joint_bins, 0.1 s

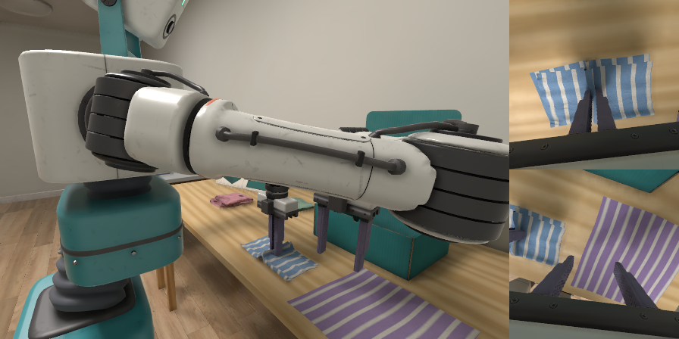R joints 76 49 -80 106 -98 88 45, 451 -204 96, 2 7 -100, 21 -98 -6, 80. L joints 69 13 -85 89 -110 89 78, 433 9 19, 0 0 -100, 6 -100 0, 9. Torso joints 374. Base. Camera 3 -558 405, 52 83 -20, 85 -53 0

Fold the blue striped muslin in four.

128 128 128 128 128 128 128 159 132 128 131 132 131 133 131 10 128 128 128 128
